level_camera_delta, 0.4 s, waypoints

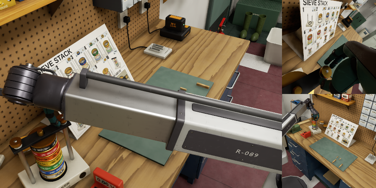R -228 555 565, 0 100 0, 31 0 95, 33, tips 14 22 121, 24 70 123, 5 70 123, -8 29 67, -17 31 58. Base. Camera 794, 0 64 77, 100 0 0

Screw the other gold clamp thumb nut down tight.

R500484498500500500511t501496501i500508501m501507500r500501509l500501509 B500500500
